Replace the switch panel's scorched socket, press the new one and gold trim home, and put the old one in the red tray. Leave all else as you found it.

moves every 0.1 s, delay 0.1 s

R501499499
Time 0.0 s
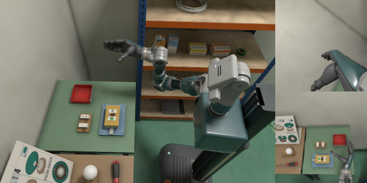C554 R478654416418488444445489583096t515488623i521606624m504606625r487607622l472604602e544742443

Rm500498500
Ri498500500m500481499r500489501l500498501
Ri496500500m500456485r500458494l502476507
Ri495500500m502445462r502437467l506446496
Rm502460456r503450448l507439468
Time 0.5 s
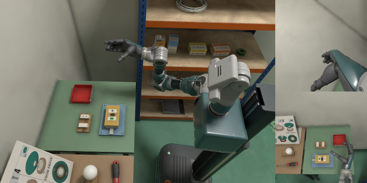C554 R478654416418488444445489583085t515488623i518605624m504572617r487576620l473589608e544742443

Ri498500500l505462455
Rl501489465
Rm500499494l500500486
Rm500500495r500501495l501500495
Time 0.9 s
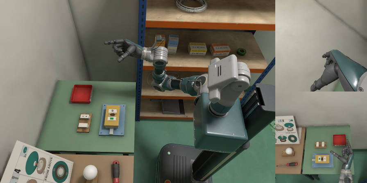C554 R478654416418488444445489583071t515488623i515605624m506543579r490540571l478538564e544742443

R501498498l501501497
R501494498l500501497e501496500
R501489498r500500499l500501499e502490500
R501484498e503485500
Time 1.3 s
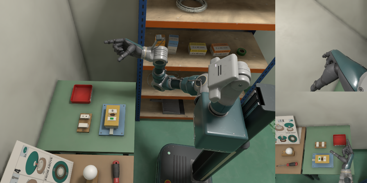C554 R478652416418488444445489583072t515488623i515605624m506544574r490541566l479539560e543741443

R501480499e502481500
R501475499e499477501
R501472499e496474501
R501475498e499477501
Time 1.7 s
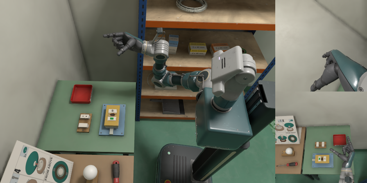C554 R478643416418488444445489583072t515488623i515605624m506544574r490540566l479539560e543732444

R501477498e501479501
R501478498e501480500
R501478499e501480500
R501480499e503481500
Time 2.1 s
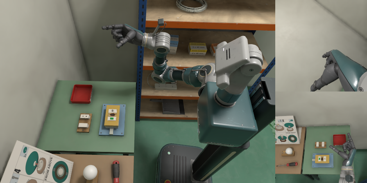C554 R478633416418488444445489583072t515488623i515606624m506544574r490540566l479539560e542722444

R502479498e503481500
R502477498e501478500
R501476498e500478501
R500479499e502480500
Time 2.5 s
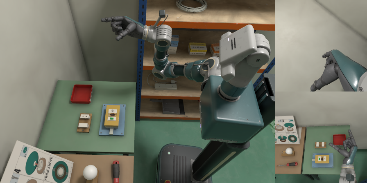C554 R478623416418488444445489583072t515488623i515606624m506544574r490540566l479539560e542712444

R501478499e502480500
R502477498e501479500
R502478498e502480500
R501478498e502480500
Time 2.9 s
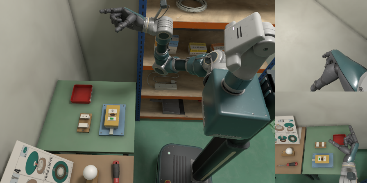C554 R478614416418488444445489583072t515488623i515606624m506544574r490540566l479539560e542703444

R501477499e501479501
R501479498e501480501
R501481498e502482500
R501483498e505485499
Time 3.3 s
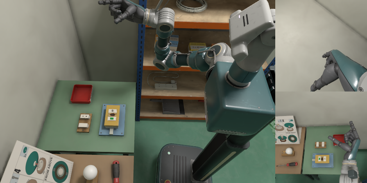C554 R478605416418488444445489583072t515488623i515606624m506544574r490540566l479539560e542694444

R501488499e507489499
R501494499e505496499
hold
hold
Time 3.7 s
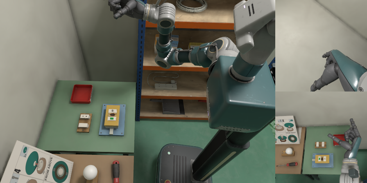C554 R478601416418488444445489583072t515488623i515606624m506544574r490540566l479539560e544689443

hold
hold
hold
R499502497502499499500
R493511495505498496500e505504501
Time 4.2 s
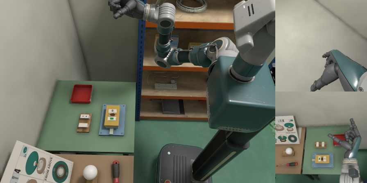C554 R478601416418489444445489583072t515488623i515606624m506544574r490540566l479539560e544689443

R485524493508496492500e508507499
R478537490511494489500e511510499
R474550488515491486500e515513499
R474562486517488484500e519514499
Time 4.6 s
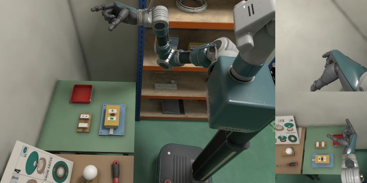C554 R470614413422508438438486577072t515488623i515606624m506544574r490540566l479539560e547691443

R476572485518486484500e522515499
R481582484518483484500e525516499
R487588484517481485500e526515499
R494590484516479486500e527514499
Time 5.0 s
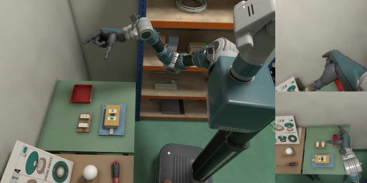C554 R461649407444542429419486556072t515488623i515606624m506544574r490540566l479539560e556698442

R502590485513479488500e527512498
R509587487510480490500e528511498
R515581489508481492500e527509498
R518572490506483494500e524508499
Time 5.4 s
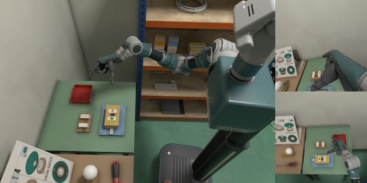C554 R464688401476562425404494527072t515488623i515606624m506544574r490540566l479539560e568704441

R519563492504486496500e521506499
R518552494503489497500
R516539496502492498500
R512526496501495499500
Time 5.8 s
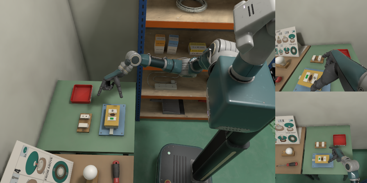C554 R472714398494566425400499507072t515488623i515606624m506544574r490540566l479539560e577706440

R507513498
R502504499500499500500
R501500499
hold
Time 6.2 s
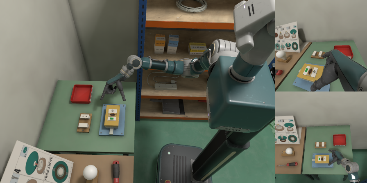C554 R474720398497566425400500503072t515488623i515606624m506544574r490540566l479539560e580707439

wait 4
R501498498
hold
hold
R501500499
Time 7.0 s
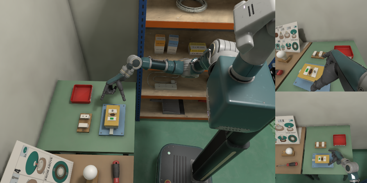C554 R475719397497567425400500504072t515488623i515606624m506544574r490540566l479539560e580707440

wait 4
R501500498501500500500
R501501495503500500500
R500503491506500500500
R500507484509499500500
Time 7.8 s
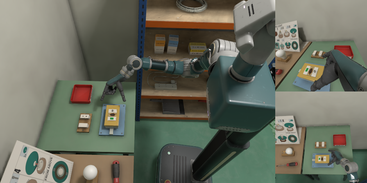C554 R475720396497569427400500504072t515488623i515606624m506544574r490540566l479539560e580707439

R499510479511499500500
R499514474512499500500
R500518472513500500500
R500520477510500500500
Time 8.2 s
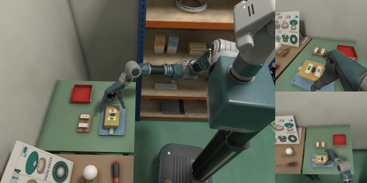C554 R474726388499580440400500502072t515488623i515606624m506544574r490540566l479539560e577708437

R500520484505500500500
R500515492502500500500
R501508496
hold
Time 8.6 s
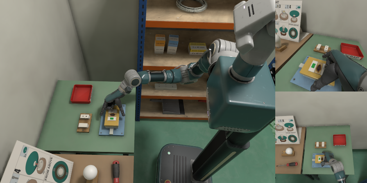C554 R473733382499584446400500502072t515488623i515606624m506544574r490540566l479539560e576711432

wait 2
Rt500505501i500496501
hold
Rt500504501i500495501
Rt500507501i500492501
Rt500506500
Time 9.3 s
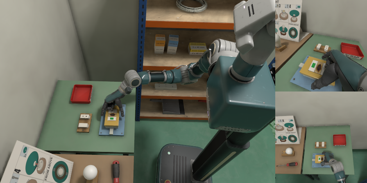C554 R473734382499584446400500502064t515493624i516600625m506544574r490540566l479539560e576711432

Ri500495500
Rt500503500i500496500
Rt500505500i500496500
Rt500506500i500496500
Ri500496500
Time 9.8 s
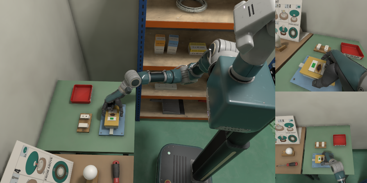C554 R473734382499584446400500502050t515502624i516591626m506544574r490540566l479539560e576711432

Rt500505500i500496500
Rt500511500i500490500r500500499l500500499
Rt502536495i502466495m501500497r500500497l500500498
Rt504557484i505445483l500500497
R501498500t506562478i507440477m500500497r500500497l501500497
R501496500t506563476i507439475m500500497r500500497
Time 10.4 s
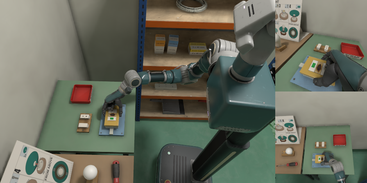C554 R474734382499584446400500502043t515507625i516588625m507544571r490540564l479539557e576711432

R499493500t506561476i507437474m500500497r500500497l501501498
R498491501t507558477m500500497r500500497l500500498
R497489502i508434475m500500497r500500497l500500498
R496487502m500500497l500500498
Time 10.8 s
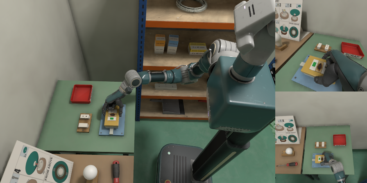C554 R475734382500584446400501502041t514511624i514592623m506544568r490540561l479540555e576711432

R497490502m500500497r500501497l500501498
R500494500t506551479i508429476m500500497l500501498
R501493500
R500491499m500501498r499501499l500501499
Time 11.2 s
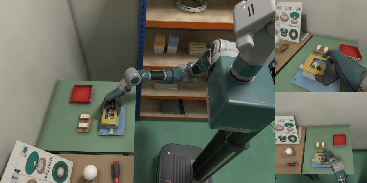C554 R474730383499584446400500502038t515518624i515598621m506544564r491541557l479540552e575710433

R500489499
R501487498
R502488499t506546480r500502499l500501499
R501494499
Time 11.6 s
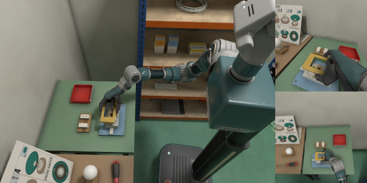C554 R473725383498584446400500503037t515521623i515601620m506545563r490542556l478541551e574709434

hold
hold
hold
R501498503498501500500t506542482i507428483
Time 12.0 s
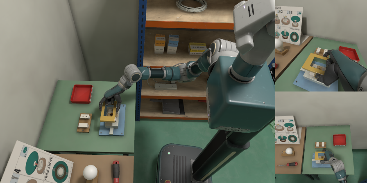C554 R473724383499584446400500502037t514521623i515602620m506545563r490543556l478542551e574709434

R501496508495503500500t506535487i506433489
R501497515492505501500t505528492i505440494
R502498520490506501500t504523494i504445496
R502500527489508501500t503521495i502449497
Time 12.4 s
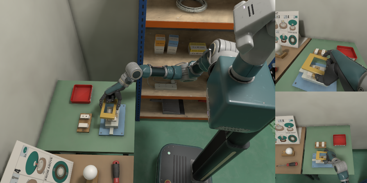C554 R473723388495579438400500508039t515518624i518599622m506545563r490543556l478542551e576709435

R502501534489510501500t504522496i500455497
R502501542492511501500t503526496i502462497
R502501547496512501500i503467496
R501504546502513499500
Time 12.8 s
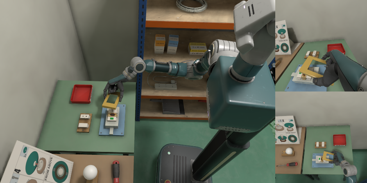C554 R474723404484570430403500522044t516507624i515588625m506545563r490543556l478542551e585709438

R501506540508512497500t501529496i503469496
R501512533511510496500
R501518526512509496500i503470496
R501527518511507496500
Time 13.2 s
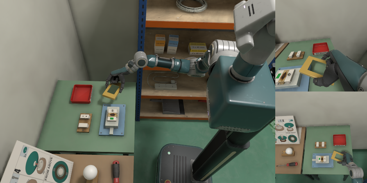C554 R474727421476577441408501538045t515506624i515588625m506545563r490543556l478542551e589707441

R501534511508505497500
R501532505504503498500
R501524501502501499500
R501514500
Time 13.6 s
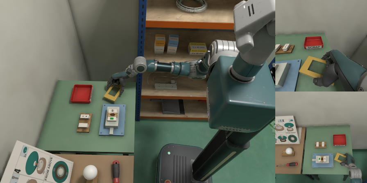C554 R474741426476583450410501544044t515507624i515588625m506545563r490543556l478542551e590708438

R501507499t501528497i502470497
hold
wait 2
Rt501521498i502477498
R500499499t500507500i500492500
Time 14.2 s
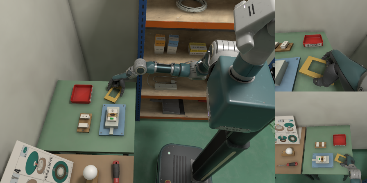C554 R474744426476584451410500544045t515506624i515588626m506545563r490543556l478542551e590709438

Rt500499500i500501500
R500498499t500499500i500502500
R501496499t500499500i500502500
R501494499t500499500i500502500
R501490499t500494500i500505500m500500502r500499501l500499501
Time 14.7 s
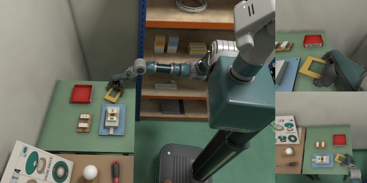C554 R474743426476584451410500544048t515504624i515590625m506545563r490543556l478542551e590709438

R501486498i500505500m500499506r500499502l501497503
R500480494498499501500t500496500i500502500m500498507r500498506l500499504
R500476490496497502500m500499507r500499504l501498504
R501477486494496503500m500500506r500499507l501499506e499499502
